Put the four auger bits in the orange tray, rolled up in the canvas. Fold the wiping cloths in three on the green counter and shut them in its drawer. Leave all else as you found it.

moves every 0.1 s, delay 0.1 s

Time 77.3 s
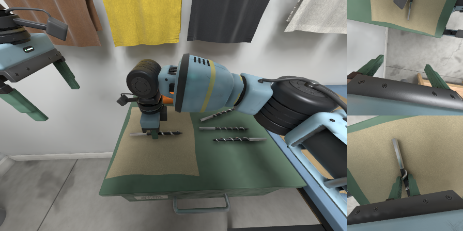C545 R484588314499600500498500600026e558539296 L429546306500600500500500400110e373517260 E500545

hold
hold
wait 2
R500492500
R501485500
R502482500501499499500
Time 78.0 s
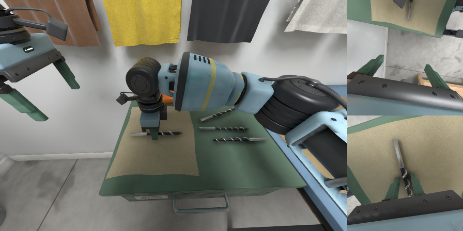C545 R484586314499600500498500600030e558538296 L429546306500600500500500400110e373517260 E500545

R503485500
R504487500
R506491501
R509494500
R514496499
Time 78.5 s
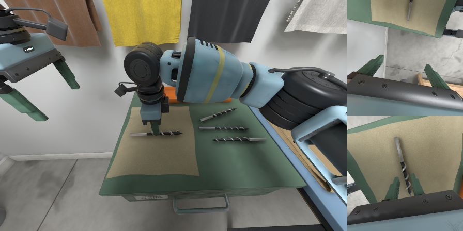C545 R487579314500600500497500600030e559534295 L429546306500600500500500400110e373517260 E500545

R523497499
R531498499500501500503
R538498498e536499497
R543498497e542497494
R548498497
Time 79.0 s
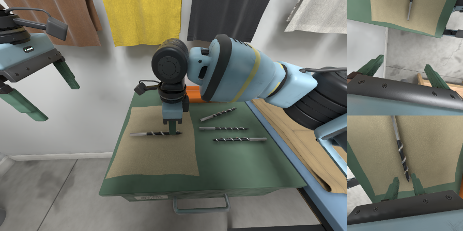C545 R502578313500600500498500600033e572534295 L429546306500600500500500400110e373517260 E500545

R550498496
R552499496500500499500
R552499496
R550499496e544500479
R547499496500500500503e541499477
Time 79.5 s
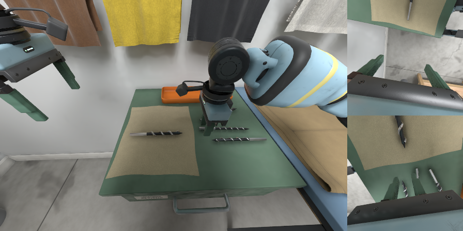C545 R532577310500600501498499600033e602535285 L429546306500600500500500400110e373517260 E500545

R544499496
R539500496
R531500497
R524500497
R517501498
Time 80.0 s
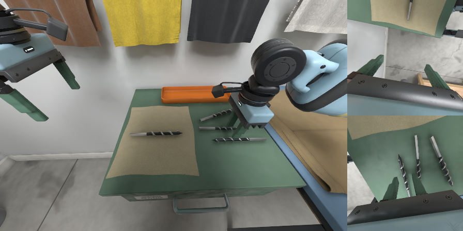C545 R551577308500600501498499600036e618537275 L429546306500600500500500400110e373517260 E500545

R513504498
R511506499
R509508499
R507510499
R504510498
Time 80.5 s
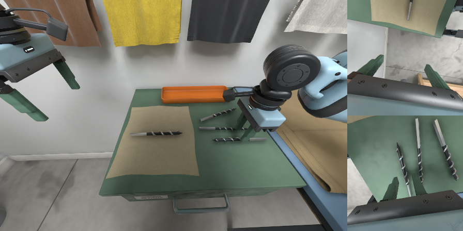C545 R556580307500600501498499600036e622539271 L429546306500600500500500400110e373517260 E500545

R502507499
hold
hold
hold
R500503500
R500506500500501500497
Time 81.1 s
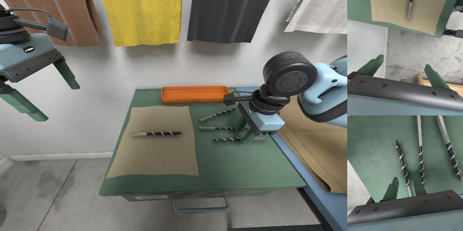C545 R557582307500600501498499600036e622540270 L429546306500600500500500400110e373517260 E500545

R500507500
R500507500
R500507500
R500507500499500500497e500499500
R500507500
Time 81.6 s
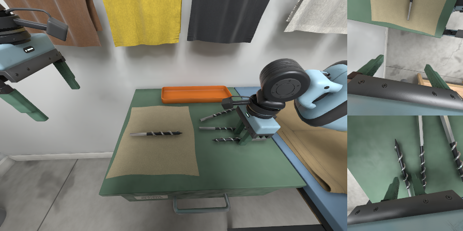C545 R557586307500600500499500600030e623541270 L429546306500600500500500400110e373517260 E500545

R500507501
hold
hold
hold
R500500500500500500470
hold
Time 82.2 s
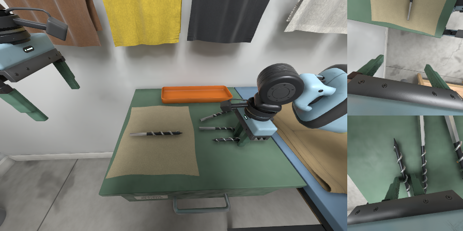C545 R557588307500600500499500600030e623541270 L429546306500600500500500400110e373517260 E500545

hold
hold
hold
hold
R500492500
R499485500
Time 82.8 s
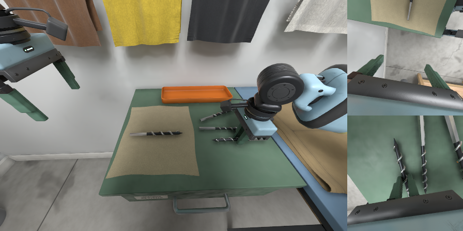C545 R557587307500600499499501600015e623541270 L429546306500600500500500400110e373517260 E500545

R498482501
R497484501
R496487501
R494490501501500500500
R491494502
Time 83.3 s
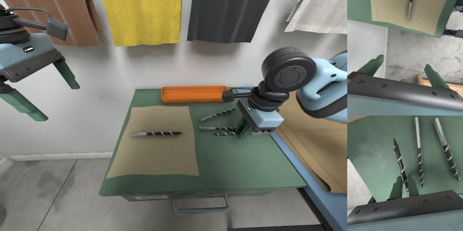C545 R555580307500600500499500600015e621538271 L429546306500600500500500400110e373517260 E500545

R486496503
R477497505
R469497506
R462497507e469495523
R458497508e465492523
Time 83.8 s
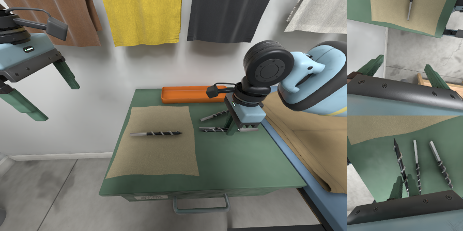C545 R544578310500600500499500600015e613537278 L429546306500600500500500400110e373517260 E500545

R453498509
R450498509
R448499509500499500500
R448498509
R450499509e454496513
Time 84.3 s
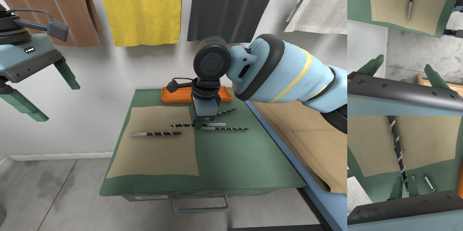C545 R515577316501600500498500600015e585535292 L429546306500600500500500400110e373517260 E500545

R452499509500500501500e456494509
R457499508
R462498507
R469500505
R476500504
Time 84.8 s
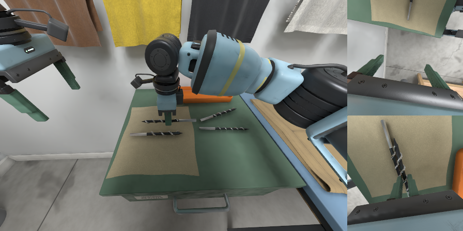C545 R493577320500600500498500600015e564533295 L429546306500600500500500400110e373517260 E500545

R482502503
R486505503
R489509502
R491511502
R493511502
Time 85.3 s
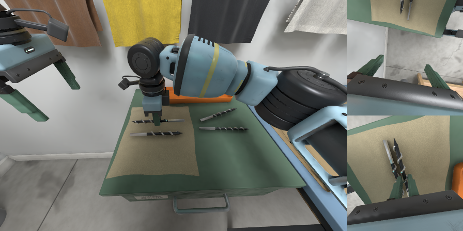C545 R486579322500600500498500600015e557534295 L429546306500600500500500400110e373517260 E500545

R495511501
R498510500
R499509500
R500508500
R500508500
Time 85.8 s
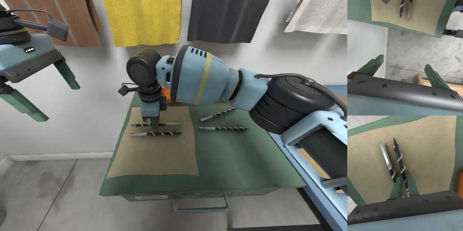C545 R484585322500600501498499600015e555538295 L429546306500600500500500400110e373517260 E500545

R500507500
R500506500
R500504500
hold
hold
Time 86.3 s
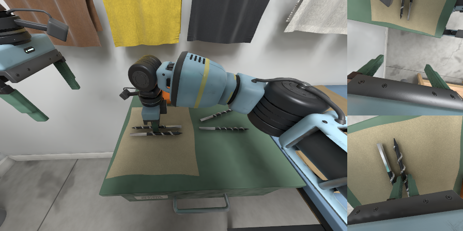C545 R484588322500600501498499600015e555539295 L429546306500600500500500400110e373517260 E500545

hold
R500500500499500500510
R500500500499500500506
R500500500
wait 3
R500494500e500492500
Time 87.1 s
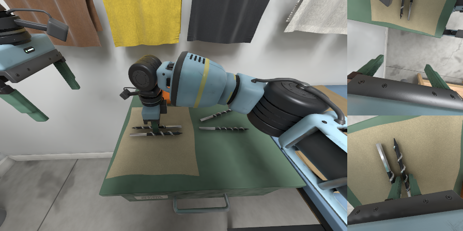C545 R484588322500600500498500600021e555540295 L429546306500600500500500400110e373517260 E500545

R500487500501499500500
R501485500
R501486500
R500489500
R501492500
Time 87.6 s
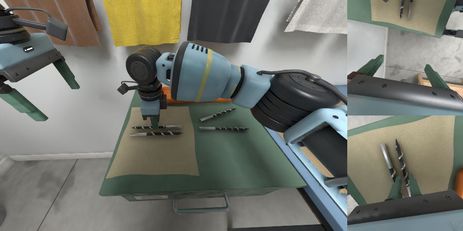C545 R484582322500600501497499600021e555535295 L429546306500600500500500400110e373517260 E500545

R505495500
R510496500500501500503
R518497500
R526498500500501500500
R535498500
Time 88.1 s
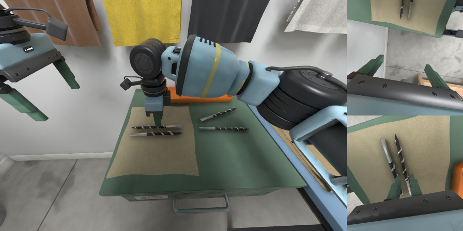C545 R489579322500600501498499600024e559534295 L429546306500600500500500400110e373517260 E500545

R540498500500501500503
R544498500e542499495
R547498499500501500500e542498493
R549498499e544500490
R549499499499501499504e544501487
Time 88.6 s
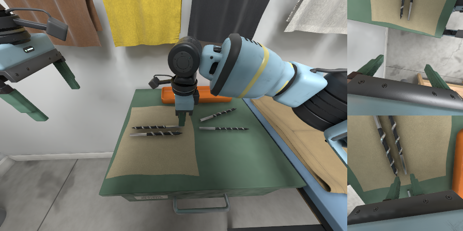C545 R510578321500600501500499600027e580535294 L429546306500600500500500400110e373517260 E500545

R547499500500502499500
R545499500
R541499499500501500500
R536499499499501500503
R529500499
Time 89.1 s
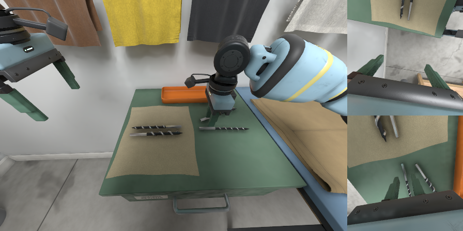C545 R537577320500600501502499600034e604536284 L429546306500600500500500400110e373517260 E500545

R523500499500501500500
R517502499
R512504499e510499493
R509506499
R508507499
